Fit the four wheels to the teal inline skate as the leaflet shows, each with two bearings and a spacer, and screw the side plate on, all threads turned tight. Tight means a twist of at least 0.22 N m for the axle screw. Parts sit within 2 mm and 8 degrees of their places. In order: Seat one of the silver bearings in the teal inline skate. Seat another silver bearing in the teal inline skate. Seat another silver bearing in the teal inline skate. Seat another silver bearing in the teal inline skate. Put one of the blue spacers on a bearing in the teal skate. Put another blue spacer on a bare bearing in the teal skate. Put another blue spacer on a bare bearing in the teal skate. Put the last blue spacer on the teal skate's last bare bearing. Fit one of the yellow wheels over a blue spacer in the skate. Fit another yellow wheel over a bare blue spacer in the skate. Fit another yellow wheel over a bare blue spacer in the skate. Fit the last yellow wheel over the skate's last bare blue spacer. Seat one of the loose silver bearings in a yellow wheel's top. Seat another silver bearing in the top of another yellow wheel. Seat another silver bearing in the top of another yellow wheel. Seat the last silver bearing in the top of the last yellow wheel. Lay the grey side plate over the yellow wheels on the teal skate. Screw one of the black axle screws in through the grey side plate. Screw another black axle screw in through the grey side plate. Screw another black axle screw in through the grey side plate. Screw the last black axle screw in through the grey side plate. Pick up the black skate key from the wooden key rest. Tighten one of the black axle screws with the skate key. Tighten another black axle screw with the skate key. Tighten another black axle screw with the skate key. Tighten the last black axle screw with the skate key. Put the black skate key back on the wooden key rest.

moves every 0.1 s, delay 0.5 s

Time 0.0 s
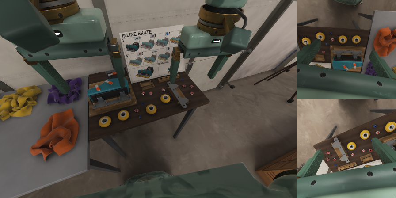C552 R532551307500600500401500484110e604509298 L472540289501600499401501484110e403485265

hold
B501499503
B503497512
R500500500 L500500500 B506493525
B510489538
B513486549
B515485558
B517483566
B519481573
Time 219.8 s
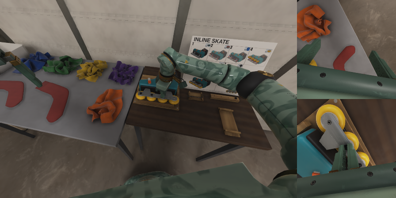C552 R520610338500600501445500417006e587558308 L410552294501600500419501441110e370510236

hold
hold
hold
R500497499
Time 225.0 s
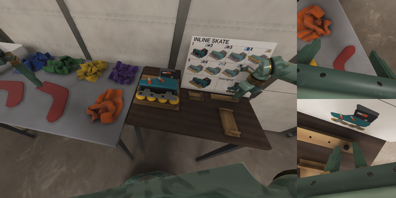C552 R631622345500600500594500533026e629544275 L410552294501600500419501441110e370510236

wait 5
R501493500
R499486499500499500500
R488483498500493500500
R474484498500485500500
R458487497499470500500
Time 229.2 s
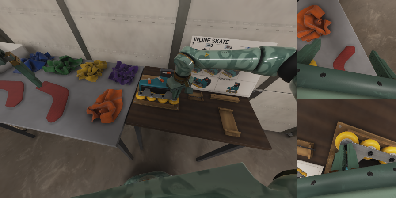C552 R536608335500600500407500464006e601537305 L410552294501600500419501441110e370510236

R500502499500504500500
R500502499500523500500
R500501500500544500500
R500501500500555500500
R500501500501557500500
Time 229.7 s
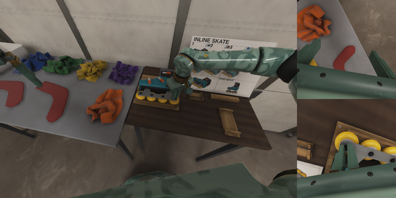C552 R536609335500600500407500464006e600538305 L410552294501600500419501441110e370510236

R500501500501557500500
R500501500501556500500
R500501500501557501500
R500501500501557501500
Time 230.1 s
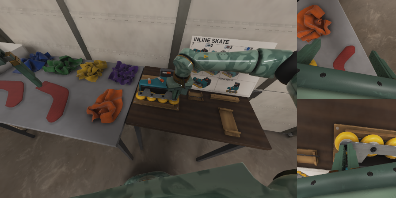C552 R535610335500600500400500495006e600540305 L410552294501600500419501441110e370510236

R500502500500557500500
R500502500500556500500
R500502500501557500500
R500502500501557500500
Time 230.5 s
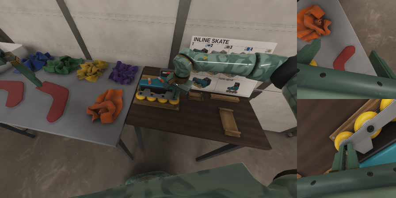C552 R535610335501600500429500570006e601544305 L410552294501600500419501441110e370510236

R500502500501558500500
R500502500501557500500
R500502499501557500500
R500502499501557501500
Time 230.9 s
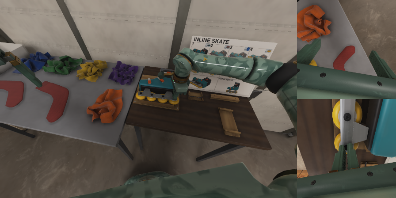C552 R535610335501600500503500600006e601548304 L410552294501600500419501441110e370510236

R500502499501556501500
R500502499500557500500
R500502499500558500500e498508499
R500502499500557500500e500503499
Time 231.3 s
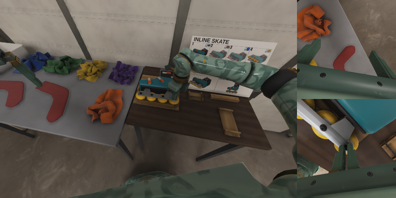C552 R535610336501600500576499565006e600553303 L410552294501600500419501441110e370510236

R500502499501557500500e500501500
R500502499501557500500e500500500
R500502499500557500500e500501500
R500502499500557501500e500501499
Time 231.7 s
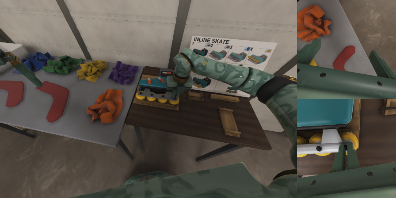C552 R535610336500600500599500488006e600558301 L410552294501600500419501441110e370510236

R500502499501557500500e500502499
R500502499501557500500e499504499
R499502499500557500500
R499502499500553501500
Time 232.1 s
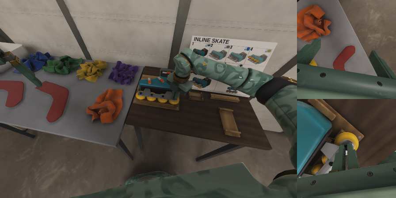C552 R536610335500600501558500419006e600559301 L410552294501600500419501441110e370510236

R499502499500534501500
R499502499500513500500
R500502499500503500500
hold
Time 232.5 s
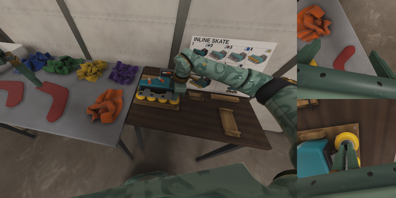C552 R536610335500600501480501402006e600559301 L410552294501600500419501441110e370510236

R500502499500500500513
hold
hold
hold
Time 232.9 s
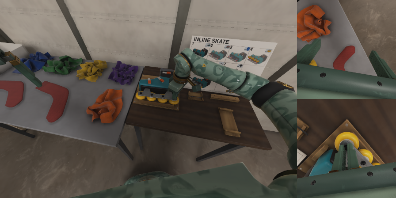C552 R535610335501600500435500424006e599562300 L410552294501600500419501441110e370510236

R500499500500496501500
R500499500500476500500
R500499500499454500500
R500500499499443500500
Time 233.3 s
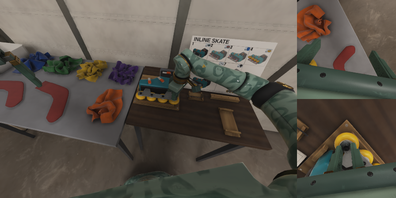C552 R536610335501600500434500425019e599563300 L410552294501600500419501441110e370510236

R500500499499441500500
R500499500500441500500
R500499500500440500500
R500499500499440500500
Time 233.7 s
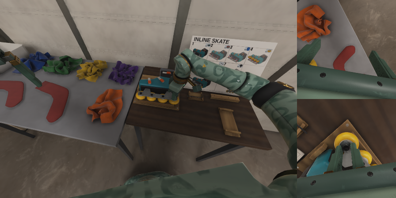C552 R535610335500600500445500416019e599562300 L410552294501600500419501441110e370510236

R500499500499440500500
R501499500500440500500
R501499500500441500500
R500499500499441500500
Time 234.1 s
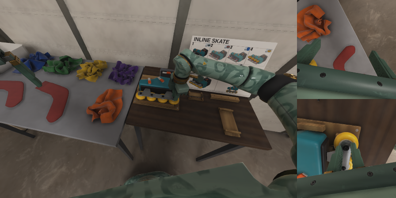C552 R535610335500600500527500404019e600556302 L410552294501600500419501441110e370510236

R499499500499441500500
R500499499500441500500
R500499499500441500500
R500499499499441500500
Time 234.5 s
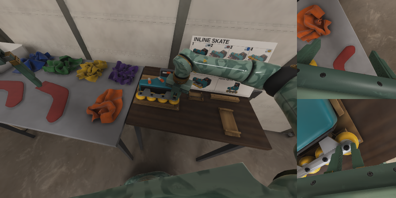C552 R535610335500600500592500460019e601550303 L410552294501600500419501441110e370510236

R500499500499441500500
R500499500499441500500
R500499500500441500500
R500500500500440500500
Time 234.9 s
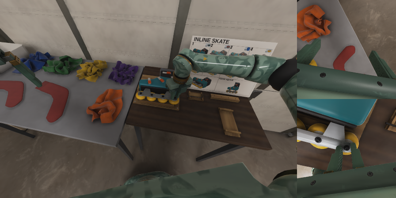C552 R535610335501600500590500544019e601544304 L410552294501600500419501441110e370510236

R500500500499440500500
R500499499499441500500
R500499499499441500500
R500499500500440500500
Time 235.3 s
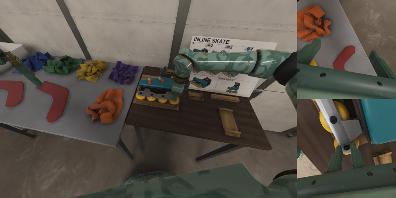C552 R535610335501600500525500597019e600539305 L410552294501600500419501441110e370510236

R500499500500444500500
R500499499500465500500
hold
hold
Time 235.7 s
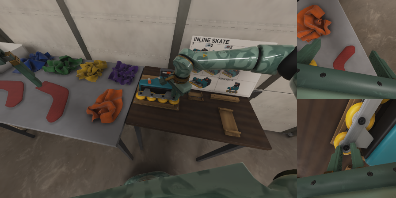C552 R535610335500600500442500581019e599535306 L410552294501600500419501441110e370510236

hold
R500500500500500500481
hold
hold
